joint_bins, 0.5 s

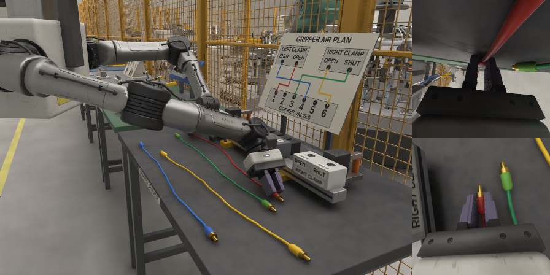R joints 79 13 -105 51 46 -85 -67, 718 -241 22, 32 -66 -68, -90 -44 0, 14. L joints 95 32 -129 98 98 -97 10, 440 283 22, -43 55 -72, -79 -61 0, 15. Torso joints 291. Base. Camera 589 -998 409, -6 95 -31, 100 7 0

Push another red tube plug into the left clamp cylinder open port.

138 136 136 152 136 112 140 0 140 135 134 142 131 126 140 0 129 128 128 128
